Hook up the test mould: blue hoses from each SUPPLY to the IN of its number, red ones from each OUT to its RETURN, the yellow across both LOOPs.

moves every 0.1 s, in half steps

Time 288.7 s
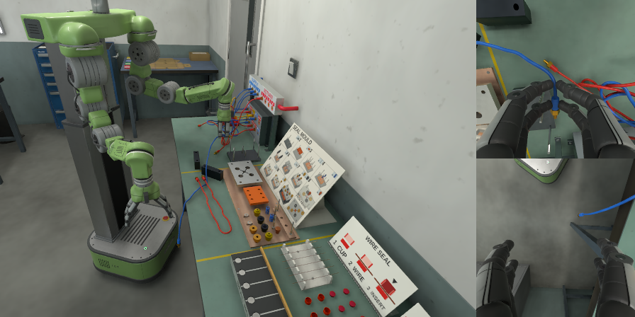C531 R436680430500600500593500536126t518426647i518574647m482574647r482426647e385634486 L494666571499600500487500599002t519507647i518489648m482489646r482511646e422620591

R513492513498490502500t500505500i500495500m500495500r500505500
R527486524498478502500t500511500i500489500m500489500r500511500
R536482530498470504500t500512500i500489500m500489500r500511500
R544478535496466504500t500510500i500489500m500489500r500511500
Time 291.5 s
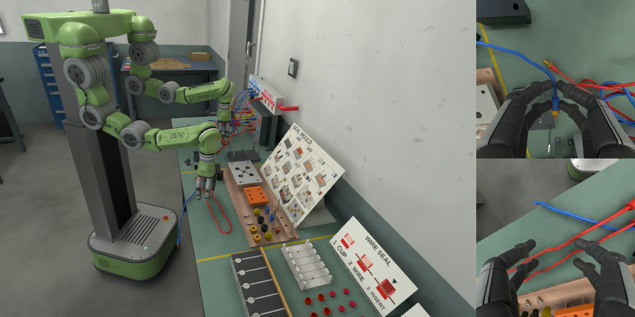C531 R483680468498599490517510598060t518462647i518537647m482537647r482463647e411632493 L494666571499600500487500599002t519507647i518489648m482489646r482511646e422620592

hold
R498508502
R500518502
R500522500
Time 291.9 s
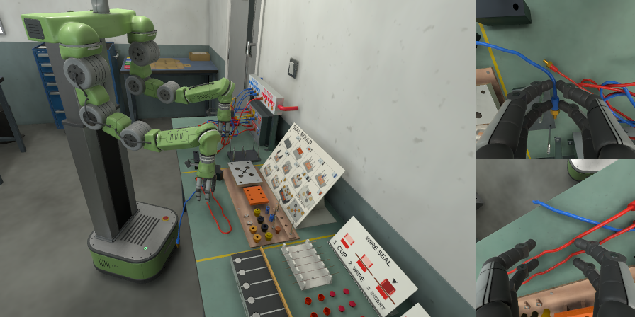C531 R483681468498599490517510598060t518462647i518537647m482537647r482462647e410633493 L494666571499600500487500599002t519507647i518489648m482489646r482511646e422620592

R500522500
R498522500
R500518500
R505510488500494500500
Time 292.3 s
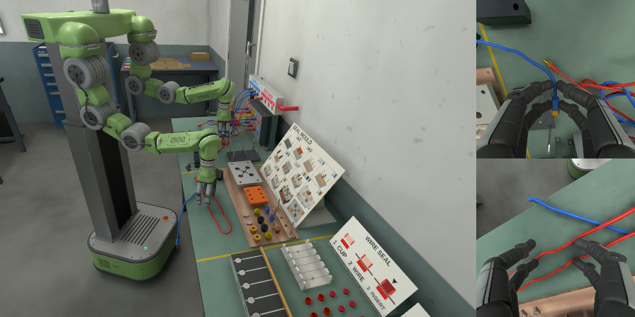C531 R484687468498599490517510598060t518462647i518538647m482538647r482462647e410635493 L494666571499600500487500599002t519507647i518489648m482489646r482511646e422620592

R510502475500488500500
R512502465500484500500
R515502461500482500500
R515502459498482500500m500495500
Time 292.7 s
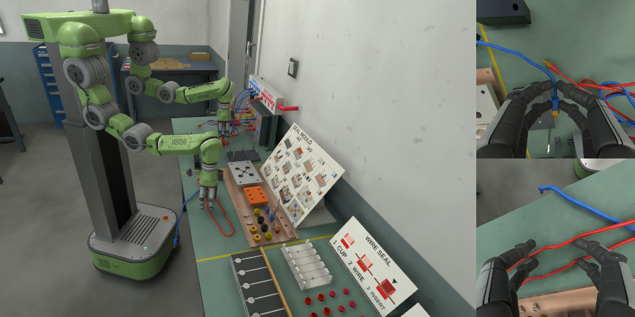C531 R486687463499600491506509599061t518462647i518538647m482544647r482462647e414634490 L494666571499600500487500599002t519507647i518489648m482489646r482511646e422620592

R515502461498482500500m500493500
R514502465498476500500i500500499m500490500
R516502469498470500500m500487499
R516502473498466498500m500488499
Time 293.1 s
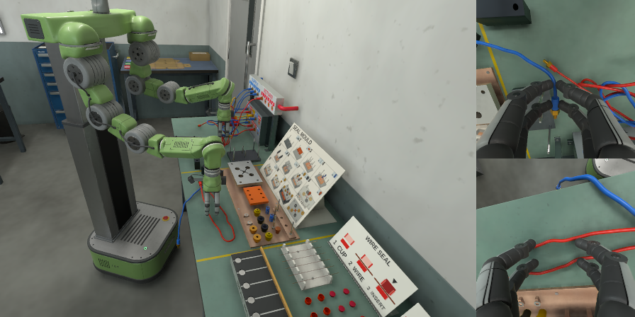C531 R490687455501600491489509599061t518462647i518538647m482544647r482462647e418632486 L494666571499600500487500599002t519507647i518489648m482489646r482511646e422620592

R516502473498466498500m500489499
R516500473496466500500
R516500473496466500500i500499501m500490500
R516500473498466500500
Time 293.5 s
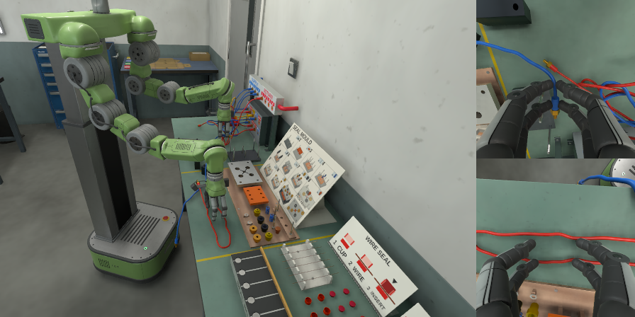C531 R494687449504600491460509591064t518462647i518541646m482535646r482462647e421631483 L494666571499600500487500599002t519507647i518489648m482489646r482511646e422620592

R516500475498468498500m500498500
R514500477498470498500i500493500m500504500
R509502481498474500500i500489500m500507501
R505502486498484498500i500487500
